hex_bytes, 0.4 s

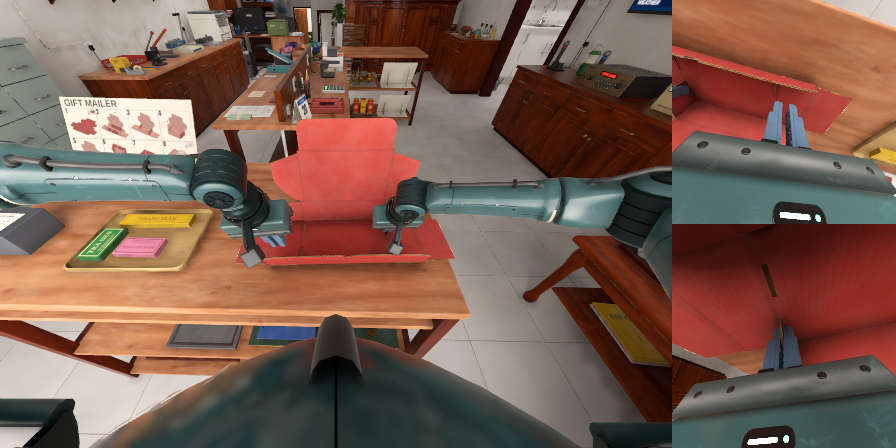R 144 457 435, -1 88 47, -100 0 -2, 2. L -124 366 310, 12 95 30, -99 13 1, 7. Base. Head 0 46. Camera 483, 0 71 70, 100 0 0

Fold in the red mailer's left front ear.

800800800800800800FFFAB284E9ED7DC668824FF0800800800800800
